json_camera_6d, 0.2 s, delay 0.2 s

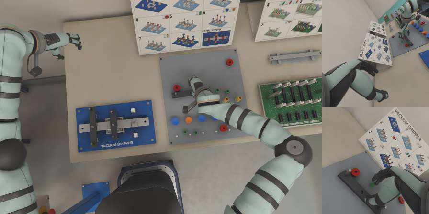R 133 -73 1010, 0 17 99, -17 -97 17, 38, tips 12 14 105, 21 65 106, 6 64 105. L -295 -181 789, 0 17 99, -79 61 -10, 50, tips 13 -8 105, 20 -71 106, 5 -71 106. Base. Camera 1042, 0 -17 -99
{"right": {"position": [0.133, -0.073, 1.010], "rotation": [-0.986, 0.165, -0.025, -0.167, -0.972, 0.166], "gripper": 0.038, "thumb": [0.012, 0.014, 0.105], "index": [0.021, 0.065, 0.106], "middle": [0.006, 0.064, 0.105]}, "left": {"position": [-0.295, -0.181, 0.789], "rotation": [0.618, 0.775, -0.132, -0.786, 0.610, -0.100], "gripper": 0.050, "thumb": [0.013, -0.008, 0.105], "index": [0.020, -0.071, 0.106], "middle": [0.005, -0.071, 0.106]}, "base": [0.000, 0.000, 0.000]}

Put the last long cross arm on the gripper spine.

{"right": {"position": [0.132, -0.068, 1.033], "rotation": [-0.986, 0.165, -0.026, -0.167, -0.972, 0.166], "gripper": 0.038, "thumb": [0.012, 0.014, 0.105], "index": [0.021, 0.065, 0.106], "middle": [0.006, 0.064, 0.105]}, "left": {"position": [-0.295, -0.181, 0.789], "rotation": [0.618, 0.775, -0.132, -0.786, 0.609, -0.100], "gripper": 0.050, "thumb": [0.013, -0.008, 0.105], "index": [0.020, -0.071, 0.105], "middle": [0.005, -0.071, 0.106]}, "base": [0.000, 0.000, 0.000]}
